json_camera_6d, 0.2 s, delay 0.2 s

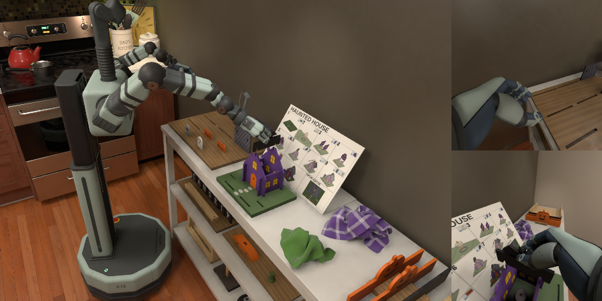R 159 -60 1367, 59 41 70, 52 47 -72, 1, tips 13 34 104, 18 48 105, 3 48 104, -10 56 103. L -203 -388 1961, 36 93 -11, -84 27 -46, 35, tips 13 -16 105, 18 -63 105, 3 -63 106, -10 -63 103. Base. Camera 943, 3 -84 -54
{"right": {"position": [0.159, -0.060, 1.367], "rotation": [0.618, -0.783, -0.070, 0.516, 0.472, -0.715], "gripper": 0.001, "thumb": [0.013, 0.034, 0.104], "index": [0.018, 0.048, 0.105], "middle": [0.003, 0.048, 0.104], "ring": [-0.010, 0.056, 0.103]}, "left": {"position": [-0.203, -0.388, 1.961], "rotation": [0.400, -0.262, -0.878, -0.844, 0.267, -0.464], "gripper": 0.035, "thumb": [0.013, -0.016, 0.105], "index": [0.018, -0.063, 0.105], "middle": [0.003, -0.063, 0.106], "ring": [-0.010, -0.063, 0.103]}, "base": [0.000, 0.000, 0.000]}

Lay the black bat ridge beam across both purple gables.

{"right": {"position": [0.158, -0.054, 1.373], "rotation": [0.620, -0.782, -0.062, 0.516, 0.466, -0.718], "gripper": 0.000, "thumb": [0.013, 0.049, 0.099], "index": [0.018, 0.041, 0.102], "middle": [0.003, 0.043, 0.101], "ring": [-0.010, 0.056, 0.103]}, "left": {"position": [-0.203, -0.388, 1.961], "rotation": [0.399, -0.262, -0.879, -0.844, 0.268, -0.464], "gripper": 0.035, "thumb": [0.013, -0.016, 0.105], "index": [0.018, -0.063, 0.105], "middle": [0.003, -0.063, 0.106], "ring": [-0.010, -0.063, 0.102]}, "base": [0.000, 0.000, 0.000]}
